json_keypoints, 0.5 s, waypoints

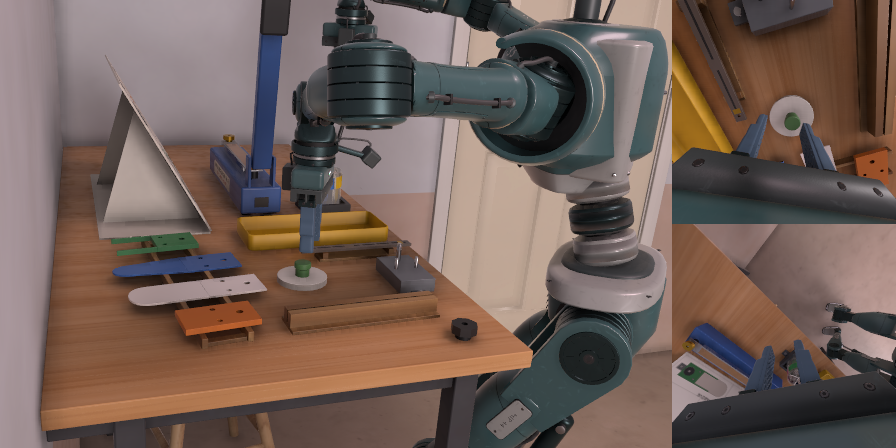R 532 -211 240, 0 -1 -100, -97 -24 0, 28. L 339 288 65, 0 0 -100, -32 95 0, 46. Base. Camera -140 1199 438, 41 -85 -32, -89 -45 6
{"right": {"points": [532.4, -209.5, 360.0, 555.6, -204.8, 240.0, 508.8, -216.4, 240.1]}, "left": {"points": [339.7, 287.9, 185.0, 328.7, 319.5, 65.1, 349.8, 256.6, 64.9]}, "base": [0.0, 0.0, 0.000]}

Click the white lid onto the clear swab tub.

{"right": {"points": [532.2, -209.1, 359.9, 555.5, -204.4, 239.8, 508.6, -216.0, 240.0]}, "left": {"points": [341.7, 304.6, 162.9, 330.7, 336.2, 43.0, 351.8, 273.3, 42.8]}, "base": [-0.5, -0.1, 0.000]}
